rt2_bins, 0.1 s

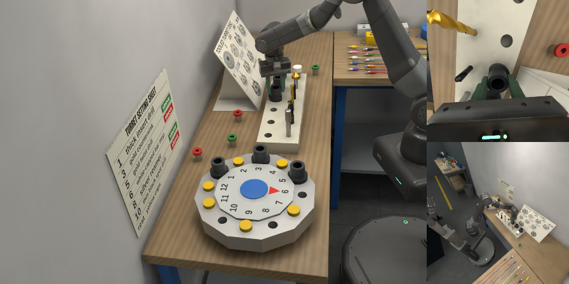R 435 -405 88, 0 0 -100, 100 -7 0, 41. Base. Camera 781 919 895, -5 -80 -60, -98 16 -13

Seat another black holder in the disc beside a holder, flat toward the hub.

0 128 128 138 128 128 128 195 128 128 128
